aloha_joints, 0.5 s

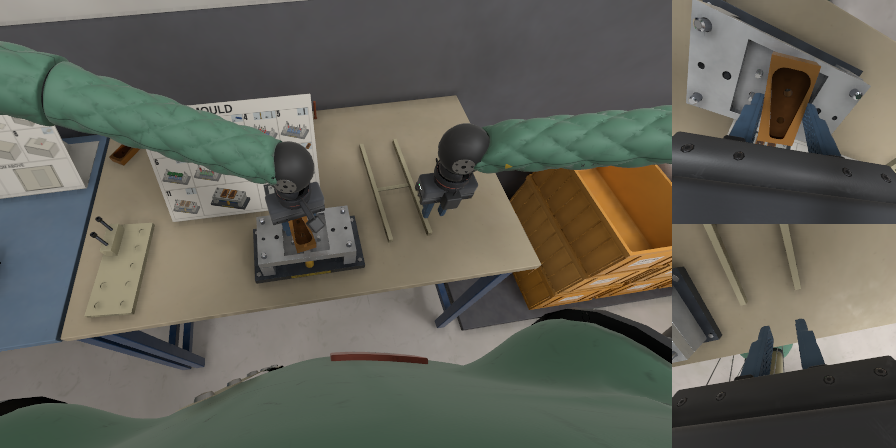R joints 73 68 -105 133 -118 73 -109, 499 -301 1002, 0 0 -100, -1 -100 0, 28. L joints 88 27 -120 125 69 -66 -67, 510 11 996, 0 1 -100, -18 98 1, 46. Torso joints 911. Base. Head -9 60. Camera 130 -14 1653, 49 -8 -87, -15 -99 0
[1.530, 0.474, -2.097, 2.179, 1.198, -1.161, -1.165, 0.42, 1.266, 1.181, -1.826, 2.315, -2.053, 1.269, -1.910, 0.25, 0.911, 0.000, 0.000, 0.000, -0.154, 1.041]

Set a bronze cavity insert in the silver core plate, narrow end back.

[1.517, 0.385, -2.092, 2.108, 1.223, -1.144, -1.328, 0.33, 1.266, 1.178, -1.826, 2.317, -2.055, 1.272, -1.905, 0.25, 0.912, 0.000, 0.000, 0.001, -0.153, 1.040]
